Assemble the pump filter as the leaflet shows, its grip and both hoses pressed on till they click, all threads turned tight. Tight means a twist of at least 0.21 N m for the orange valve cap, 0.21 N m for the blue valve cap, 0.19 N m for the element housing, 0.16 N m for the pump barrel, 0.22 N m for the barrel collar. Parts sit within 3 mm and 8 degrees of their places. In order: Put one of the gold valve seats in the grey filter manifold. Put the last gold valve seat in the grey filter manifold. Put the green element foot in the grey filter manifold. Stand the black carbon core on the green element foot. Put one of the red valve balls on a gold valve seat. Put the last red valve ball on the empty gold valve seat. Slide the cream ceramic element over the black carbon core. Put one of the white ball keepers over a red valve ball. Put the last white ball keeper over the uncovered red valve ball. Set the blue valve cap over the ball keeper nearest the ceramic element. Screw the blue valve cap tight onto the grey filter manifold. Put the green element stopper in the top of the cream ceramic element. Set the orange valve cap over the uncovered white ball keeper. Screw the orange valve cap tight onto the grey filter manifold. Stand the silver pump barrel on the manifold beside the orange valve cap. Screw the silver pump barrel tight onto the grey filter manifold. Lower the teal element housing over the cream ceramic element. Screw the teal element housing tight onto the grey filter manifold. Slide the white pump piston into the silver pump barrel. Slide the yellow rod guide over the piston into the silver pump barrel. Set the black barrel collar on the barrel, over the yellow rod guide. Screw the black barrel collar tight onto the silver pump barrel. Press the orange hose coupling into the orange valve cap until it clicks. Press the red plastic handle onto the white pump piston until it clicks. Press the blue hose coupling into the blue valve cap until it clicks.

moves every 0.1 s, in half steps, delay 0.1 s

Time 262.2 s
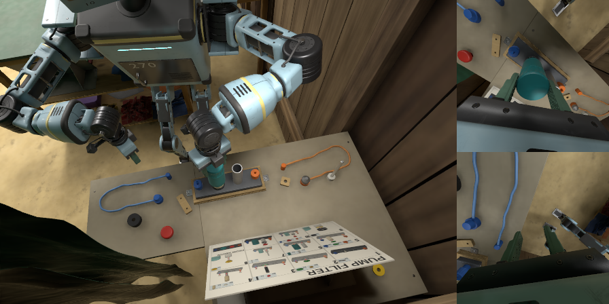C561 R401709357500600500430500571044e324656369 L477689334500600500580500560057e539623378

L500528500
L500514500
hold
hold
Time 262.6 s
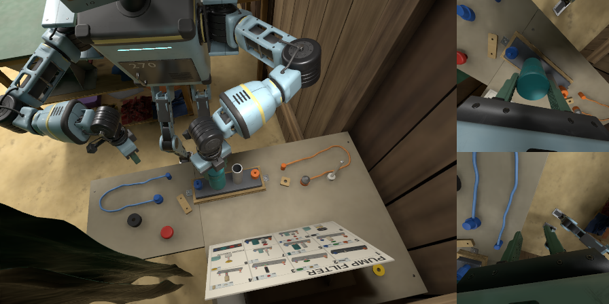C561 R401709357500600500430500571044e324656369 L477694334500600500580500560057e539626378

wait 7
L498500501
hold
hold
hold
L502504496504500502500
L504508495505500504500
L502508496
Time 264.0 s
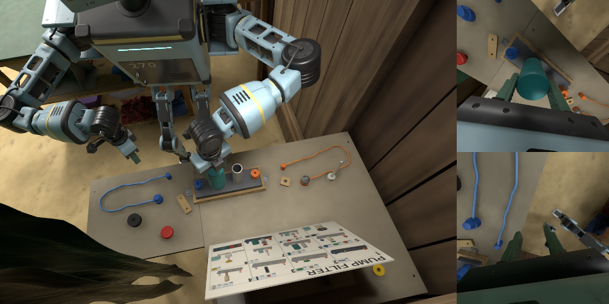C561 R401709358500600500430501571044e324656369 L477694333499600501580500560057e539626377

L500504500
L498502501
L498502501
L498502501
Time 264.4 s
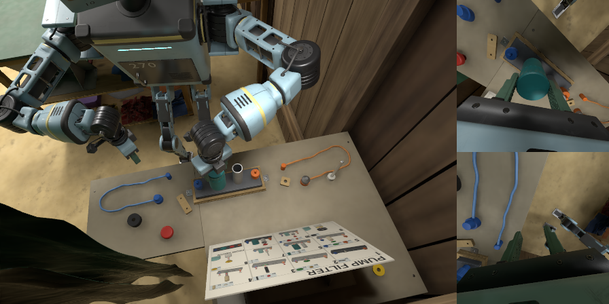C561 R401709358500600500430500571044e324656369 L477695333498600502580500560057e539627377

L498500504498500501500
L498502504497500500500
L498504504496500498500
L498504501
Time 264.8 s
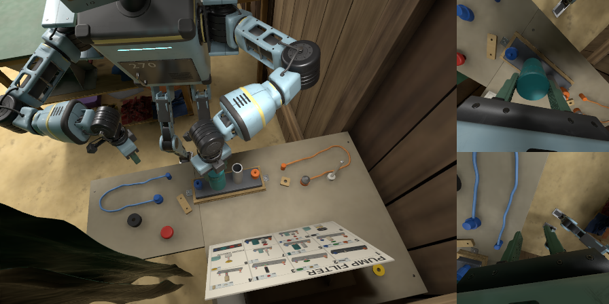C561 R401709357500600500430500571044e324656369 L477695333499600501580500560057e539627377

hold
hold
L498504501499548498500e500500500
L500504500499598498500
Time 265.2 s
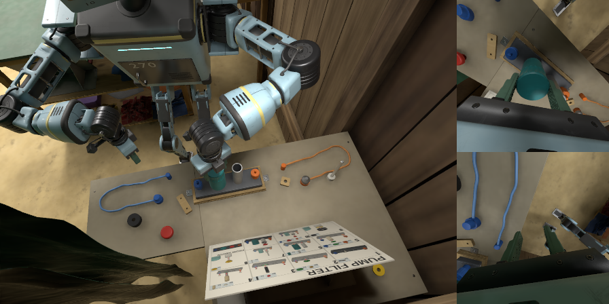C561 R401709358500600500430500571044e324656369 L477695333499600500580500560057e539627377

L499504498500616500500
L499504498502618499500e499502498
L499504498500620500500
L499504498500618500500
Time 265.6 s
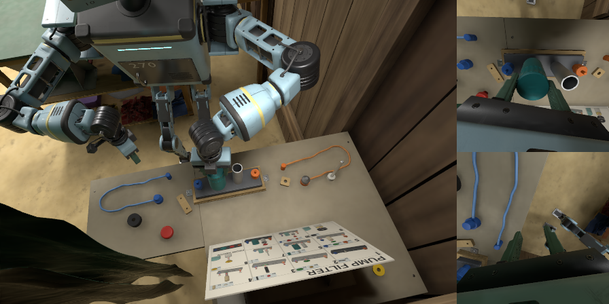C561 R401710358500600500430500571044e324656369 L477696333500600501599500487057e539628377

L497504500500618500500
L497504500500618500500e499504498
L496504498500618500500
L496504498502620499500
